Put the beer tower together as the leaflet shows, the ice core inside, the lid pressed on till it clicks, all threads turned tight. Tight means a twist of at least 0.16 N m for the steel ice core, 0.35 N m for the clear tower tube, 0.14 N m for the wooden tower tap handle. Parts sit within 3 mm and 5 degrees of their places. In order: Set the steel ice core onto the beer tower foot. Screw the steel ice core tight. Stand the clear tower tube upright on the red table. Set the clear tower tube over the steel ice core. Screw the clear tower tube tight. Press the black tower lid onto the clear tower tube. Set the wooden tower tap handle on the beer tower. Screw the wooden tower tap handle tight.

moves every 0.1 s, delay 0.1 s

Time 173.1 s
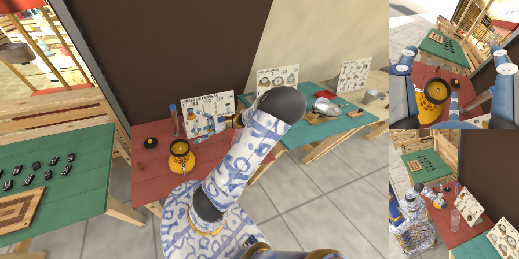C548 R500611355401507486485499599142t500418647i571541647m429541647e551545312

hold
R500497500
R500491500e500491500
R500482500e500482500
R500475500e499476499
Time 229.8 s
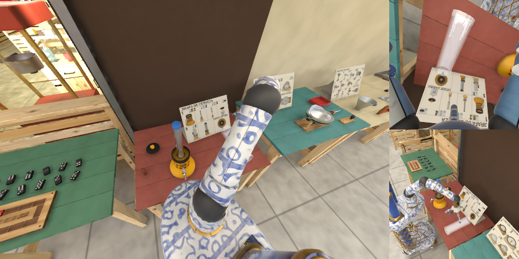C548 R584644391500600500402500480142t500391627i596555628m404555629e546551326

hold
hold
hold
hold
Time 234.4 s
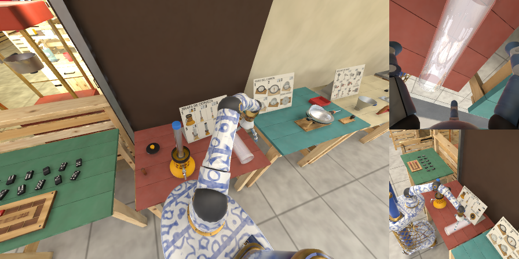C548 R588679402500600500595500532142t500400634i586550635m413550635e535579353

R496517500
R497519500
R498520500
R499519500
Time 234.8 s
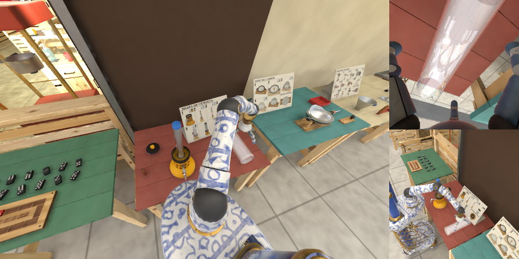C548 R587686402500600500595500532142t500400634i586550635m413550635e536583354

R499520500
R499520500
R499520500
R499520500
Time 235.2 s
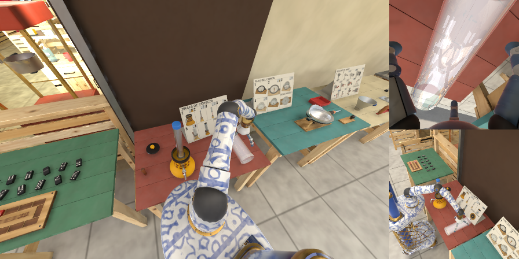C548 R587695402500600500595500532142t500400634i586550635m413550635e537588356

R500518500
R500515500
R500511500
R500508500
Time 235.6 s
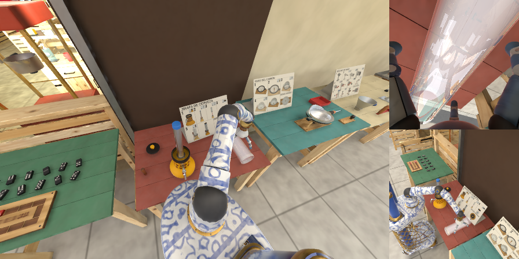C548 R586702402500600500595500532142t500400634i586550635m413550635e538592357

R500504500
hold
R500500500
hold
Rt500502502i498499502m501499501
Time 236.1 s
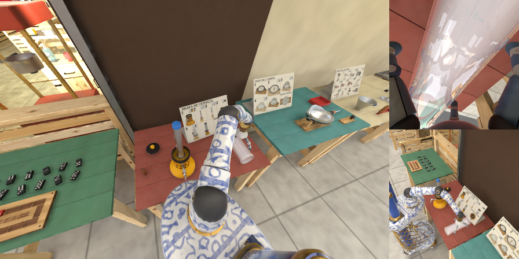C548 R586704402500600500595500532142t500400634i586550635m413550635e538593357

Rt500504504i496498504m503498503
Rt500504504
Rt500505504i496498504m503498503
Rt500506504i496497504m507496505
